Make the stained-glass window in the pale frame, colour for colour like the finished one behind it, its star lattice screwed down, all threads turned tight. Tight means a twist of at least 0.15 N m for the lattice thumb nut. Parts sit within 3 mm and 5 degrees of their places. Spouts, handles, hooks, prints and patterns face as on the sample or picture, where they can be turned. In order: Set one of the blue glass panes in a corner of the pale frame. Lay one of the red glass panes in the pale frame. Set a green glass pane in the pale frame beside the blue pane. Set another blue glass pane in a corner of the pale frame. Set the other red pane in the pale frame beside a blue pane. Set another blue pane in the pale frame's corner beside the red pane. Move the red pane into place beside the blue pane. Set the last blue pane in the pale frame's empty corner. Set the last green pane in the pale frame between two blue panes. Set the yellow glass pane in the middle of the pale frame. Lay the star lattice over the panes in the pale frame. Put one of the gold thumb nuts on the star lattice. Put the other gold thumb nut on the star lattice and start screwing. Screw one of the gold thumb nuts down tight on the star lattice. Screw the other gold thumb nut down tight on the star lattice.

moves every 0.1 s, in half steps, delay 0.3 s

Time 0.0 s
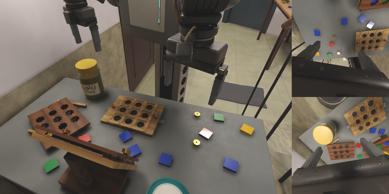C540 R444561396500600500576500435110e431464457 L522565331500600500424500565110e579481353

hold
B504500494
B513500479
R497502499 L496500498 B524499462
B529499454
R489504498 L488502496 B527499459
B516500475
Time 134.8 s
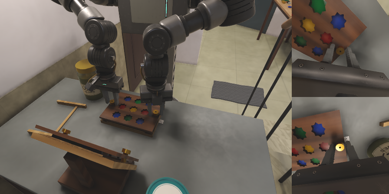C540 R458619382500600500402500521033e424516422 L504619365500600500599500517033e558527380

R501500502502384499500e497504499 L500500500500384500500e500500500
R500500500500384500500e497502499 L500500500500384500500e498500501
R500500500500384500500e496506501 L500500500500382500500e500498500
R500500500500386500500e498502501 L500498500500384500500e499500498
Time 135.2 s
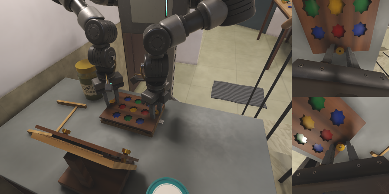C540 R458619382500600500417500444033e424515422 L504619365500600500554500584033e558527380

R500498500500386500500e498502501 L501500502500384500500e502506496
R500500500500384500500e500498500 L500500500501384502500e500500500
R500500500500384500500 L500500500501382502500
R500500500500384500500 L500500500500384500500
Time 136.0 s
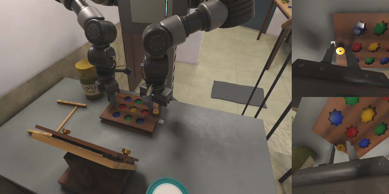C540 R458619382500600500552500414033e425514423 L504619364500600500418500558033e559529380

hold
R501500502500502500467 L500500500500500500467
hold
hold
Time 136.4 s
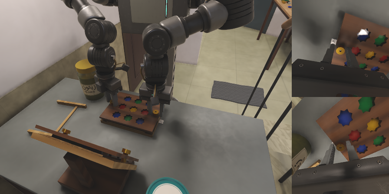C540 R458619382500600500575500434033e426512423 L504619365500600500405500531033e559529380

hold
R498500501501510502500 L501500502500510500500
R498500501500546500500 L501500502500542500500
R498500501500582500500 L501500502500576500500
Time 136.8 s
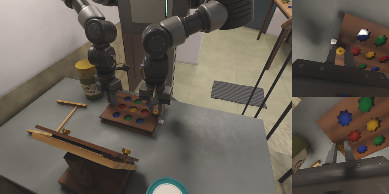C540 R459619382500600499574499433021e426512423 L504620365500600500405500531021e559529380

R498500501500596500500 L501500502500592500500
R498500501500592500500 L501500502500592500500
R498500501500590500500 L501500502500592500500e491476504
R498500501500590500500 L501500502500590500500
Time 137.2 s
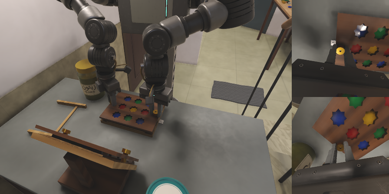C540 R459619382500600500552500415020e425514423 L504620365500600500417500555021e558528380

R498500501500590500500 L501498502500590500500
R498500501500590500500 L501498502500590500500
R498500501500588500500 L501498502500590500500
R499500503500590500500 L501498502500590500500e487474506
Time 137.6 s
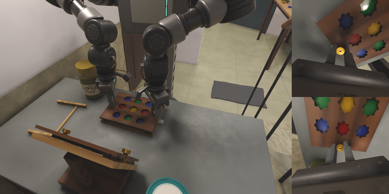C540 R459619382500600500491500400020e422519422 L504620365500600500466500594021e557524381

R499500503500588500500 L501498502500588500500
R499500503500590500500 L501498502500590500500
R499500503500588500500 L501498502500590500500
R499500503500590500500e496506501 L501498502500592500500e498498501
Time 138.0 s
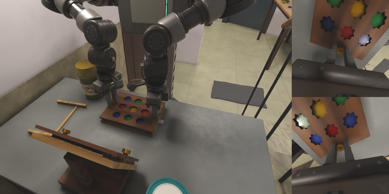C540 R459619382500600500435500424020e420523422 L504620364500600500528500596021e555520382

R499500503500590500500e500500500 L501498502500590500500
R499500503500590500500e498498501 L501498502500590500500e502504499
R499500503500588500500e498494501 L501498502500590500500
R499500503500588500500 L501498502500588500500e502502499
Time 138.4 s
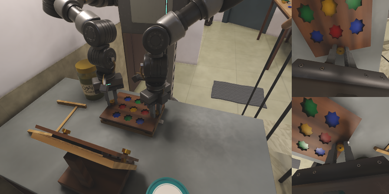C540 R459619382500600500403500477020e419527422 L504620364500600500580500561021e554517383

R501500504500590500500e500498500 L501498502500590500500
R501500504500590500500 L501498502500590500500e503508498
R501500504500588500500e500500500 L501498502500590500500
R501500504500588500500e500498500 L501498502500590500500e500500500
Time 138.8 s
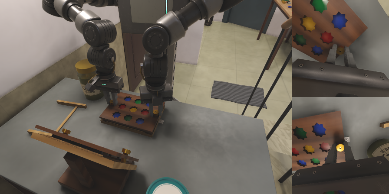C540 R458619382500600500407500538020e419526422 L504620364500600500600500503021e553517383

R501500504500588500500 L501498502500590500500e502502499
R501500502500588500500e498496501 L501498502500590500500
R501498502500490500500e502498499 L501498502500490500500e498498501
hold
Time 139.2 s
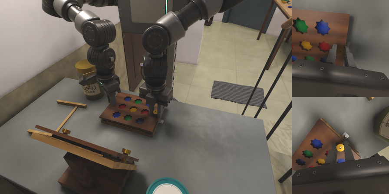C540 R458619382500600500447500585020e418526422 L504620364500600500582500443021e553517383

hold
hold
hold
R501498502500532500500
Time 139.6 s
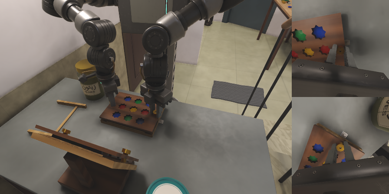C540 R458619382500600500457500590020e418526422 L504620364500600500575500433021e554517383

R501498502500564500500e500500500
R501498502500580500500
R501498502500482500500e500502500 L501498502500500500500
hold
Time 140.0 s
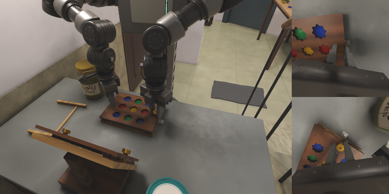C540 R458619382500600500463500593020e418527422 L504620364500600500575500434021e554517383

hold
hold
hold
R501498502500512500500e504492499 L501498502500512500500
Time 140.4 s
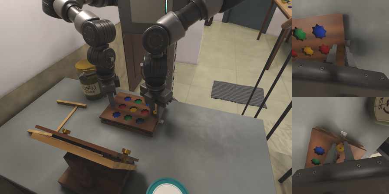C540 R458619382500600500469500595020e418527422 L504620364500600500575500434021e554517383

R501498502500524500500e503488501 L501498502500524500500
R501498502500530500500 L501498502500528500500e502502499
R501498502500526500500 L501498502500526500500e505510497
R501498502500522500500 L501498502500520500500
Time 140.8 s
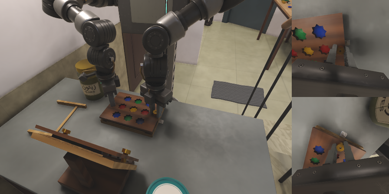C540 R458619382500600500470500595020e418527422 L504620364500600500574500432021e554517383

R501498502500516500500 L501498502500516500500
R501498502500510500500
hold
hold
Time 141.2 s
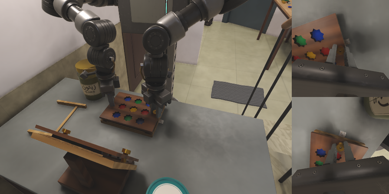C540 R458619382500600500486500599020e418526422 L504620364500600500562500421021e554518382

hold
R501498502502504499540 L501498502500502500540
R501498502502502499540 L501498502500502500540
R501498502500502500540 L500498500500502500540
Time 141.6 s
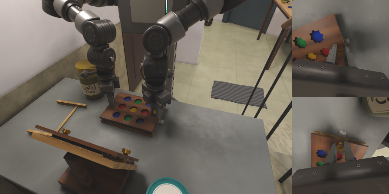C540 R458619382500600500490500599020e418527422 L504620364500600500559500419021e554518382

R500498500500502500540 L500500500500500500537
R500500500500502500538
hold
hold
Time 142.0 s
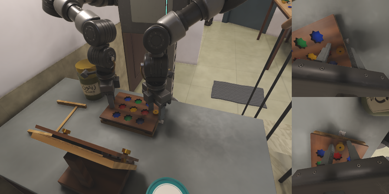C540 R459619382500600500490500600045e418527422 L504619365500600500558500419060e554518382

hold
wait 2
R500482500 L500482500
R498462501 L500460500
R498434501e500442510 L501432502
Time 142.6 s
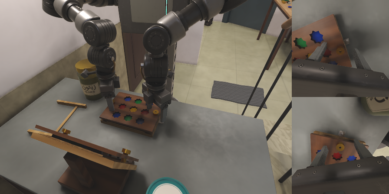C540 R458619382500600500491500600075e418527422 L504620365500600500558500419075e554518382

R498414504e501420516 L503414505
R494402509e496420519 L511404505
R489408515e488424525 L519408506
R479432526e479434529 L531432510
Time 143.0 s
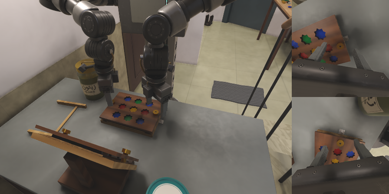C540 R458610382500600500491500600075e418521423 L504610365500600500558500419075e556513383

R474462535e469454529 L541462513
R475484534e464478522 L541486513
R481496525 L531496510
R488500514 L516500506
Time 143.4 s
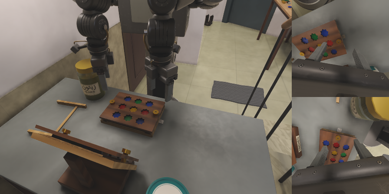C540 R455594386500600500491500600075e416506428 L509594366500600500559500419075e561501386

hold
hold
hold
hold
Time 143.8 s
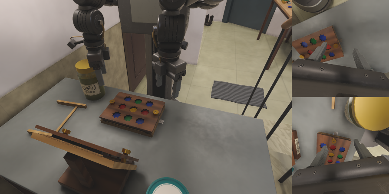C540 R452593391500600500491500600075e410503431 L514593368500600500558500419075e568499387

hold
hold
hold
hold
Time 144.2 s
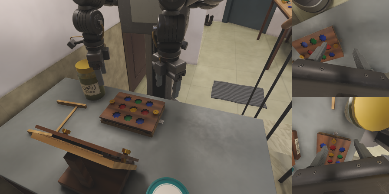C540 R452593391500600500491500600075e410503431 L514593368500600500558500419075e568499387

hold
hold
hold
hold
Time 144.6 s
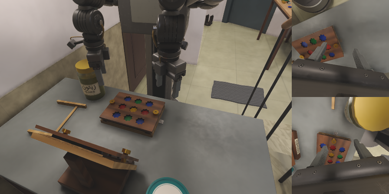C540 R452593391500600500491500600075e410503431 L514593368500600500558500419075e568499387

done
